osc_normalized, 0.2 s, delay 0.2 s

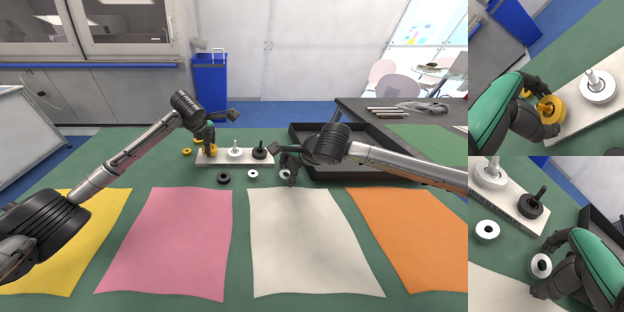R 533 -172 21, 0 0 -100, 100 -1 0, 67, tips 15 6 124, 23 87 126, 6 88 126, -10 40 66, -22 39 60. L 631 87 51, 0 0 -100, -100 0 0, 48, tips 15 -14 124, 24 -77 126, 6 -77 125, -10 -43 56, -22 -42 51. Base. Head 0 28. Camera 191 0 395, 75 0 -66, 0 -100 0

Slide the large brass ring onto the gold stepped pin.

[0.000, 0.000, 0.000, 0.000, 0.000, 0.000, -0.39, 0.000, 0.000, 0.000, 0.000, 0.000, 0.000, 0.000, 0.000, 0.000, 0.000, 0.000, 0.000, 0.000, 0.000, 0.000, 0.000, 0.004, -0.026, 0.000, 0.000, 0.000, 0.31, 0.000, 0.000, 0.000, 0.000, 0.000, 0.000, 0.000, 0.000, 0.000, 0.000, 0.000, 0.000, 0.000, 0.000, 0.000, 0.000, 0.000, 0.000, 0.000, 0.000]
